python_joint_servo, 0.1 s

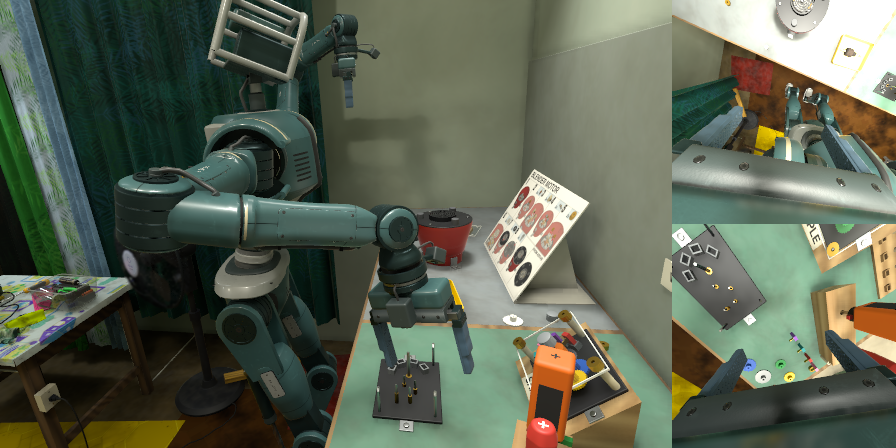R joints 83 100 -96 118 -106 69 -39, 346 -485 163, 21 -11 -97, 85 -48 24, 110. L joints 6 131 41 115 -31 104 -133, 247 252 523, 0 0 -100, 0 -100 0, 110. Torso joints 472. Base. Camera 264 -982 541, -7 95 -30, 100 5 -8
right.servo_j([1.452, 1.738, -1.678, 2.061, -1.849, 1.205, -0.675])
right.gripper.move(0.110)
left.servo_j([0.099, 2.286, 0.722, 2.002, -0.540, 1.819, -2.321])
left.gripper.move(0.110)
torso.move(0.472)
base.move(0.000, 0.000, 0.000)

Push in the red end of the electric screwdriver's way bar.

finish()
